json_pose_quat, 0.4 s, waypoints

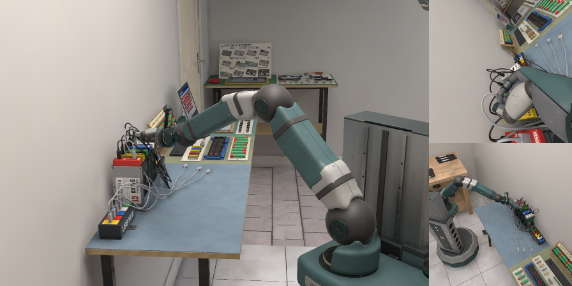R 192 -781 228, 67 -74 -3, -68 -60 -42, 0, tips 18 38 106, 19 53 108, 6 45 62. Base. Camera 966 658 681, -59 -76 -29, -79 62 -2
{"arm": {"position": [0.192, -0.781, 0.228], "rotation": [0.138, 0.578, -0.424, 0.683], "gripper": 0.000, "thumb": [0.018, 0.038, 0.106], "index": [0.019, 0.053, 0.108], "middle": [0.006, 0.045, 0.062]}, "base": [0.000, 0.000, 0.000]}

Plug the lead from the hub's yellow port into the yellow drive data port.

{"arm": {"position": [0.192, -0.781, 0.226], "thumb": [0.018, 0.044, 0.103], "index": [0.020, 0.046, 0.104], "middle": [0.006, 0.045, 0.063]}}
